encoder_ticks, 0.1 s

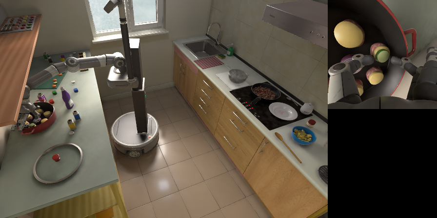R joints -22 78 59 35 -60 75 -52, 666 590 51, -1 45 -89, 22 87 44, 42, tips 0 -33 158, 30 118 162, 0 32 160, -30 119 162. Torso joints 801. Base. Camera -294 1589 1122, -3 -73 -68, -100 4 0
1794,2930,2724,2443,1363,2907,1456,42,0,-33,158,30,118,162,0,32,160,-30,119,162,801,0,0,2048

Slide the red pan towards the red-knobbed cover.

1793,2916,2717,2457,1354,2903,1443,42,0,-34,158,30,123,158,0,31,160,-30,123,158,801,0,0,2048
